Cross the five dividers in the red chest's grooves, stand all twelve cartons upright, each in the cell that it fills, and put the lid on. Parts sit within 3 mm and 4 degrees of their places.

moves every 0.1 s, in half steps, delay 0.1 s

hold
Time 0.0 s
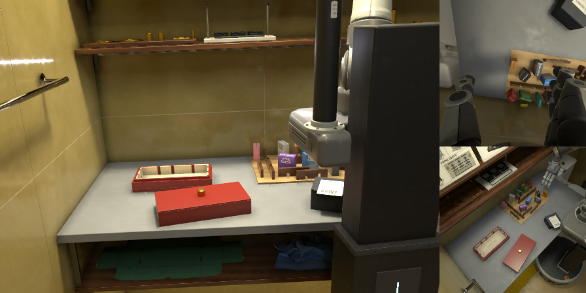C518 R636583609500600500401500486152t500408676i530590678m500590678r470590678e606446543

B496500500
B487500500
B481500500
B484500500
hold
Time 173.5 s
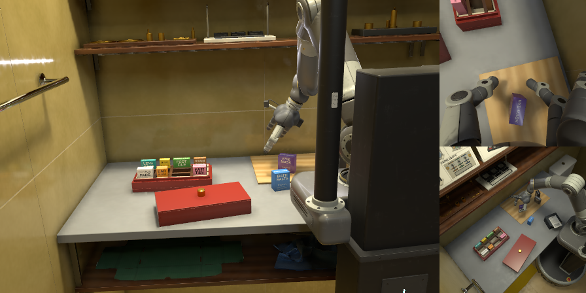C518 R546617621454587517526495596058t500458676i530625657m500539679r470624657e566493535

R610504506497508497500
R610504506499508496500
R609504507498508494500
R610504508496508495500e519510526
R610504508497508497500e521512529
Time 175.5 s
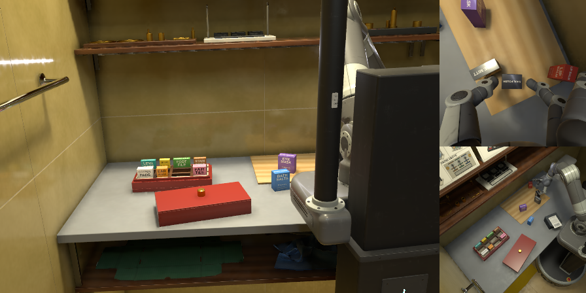C518 R618622625465592520543496590058t500458676i530625657m500539679r470624657e588500553

R500528500m500494500
R502518499t500506500
R502508499t500506500m500494500
R500502500t500506500m500494500
Rt500502499m500497499
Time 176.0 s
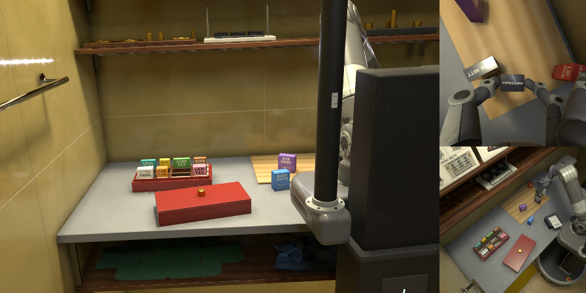C518 R619628625465592520543496590046t500464676i530625657m500533679r470624657e588503556

Rt500504499i500498502m500493498r500497503
Rt500505498i500493506m500492497r500493506
Rt500506499i500491508m500491498r500493506
Ri500491507r500492506
R500500500t500506499i500492506r500492506
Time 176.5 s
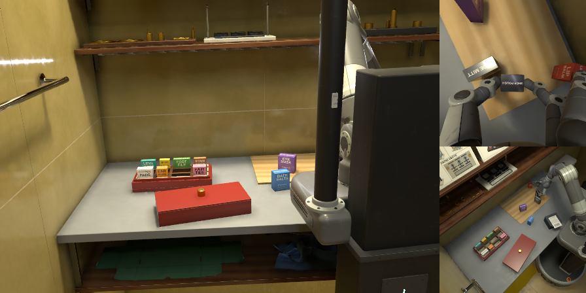C518 R618628625465592520543496590044t500464676i530618663m500532678r470618662e588503556

R500492500i500494505r500492506e494500499
R500474500i500493505r500492505e494492489
R500450500i500496503r500492505e495480475
R502428499i500499500r500493504e498472463
R492418496r500493504e495466453
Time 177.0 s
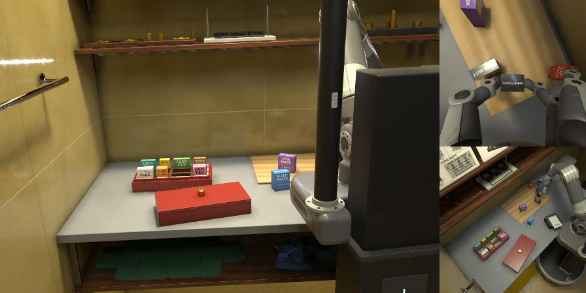C518 R618620625465592520543496590044t500465676i530607671m500532678r470607670e587500554

R478418492500504500500e490462444
R452436482500510503500e483460431
R423464469500516503500e477460421
R406486461500520500500
R399496458500522500500
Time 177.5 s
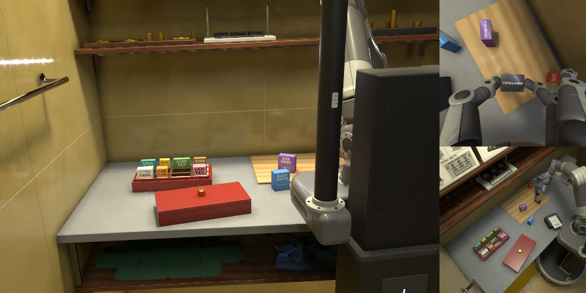C518 R606604620467591524551496586044t500465676i530605672m500532678r470601673e583490536

R399498458498522501500
R402498462498522501500
R403498463500522500500
R408498467500522500500
R412498471501522502500
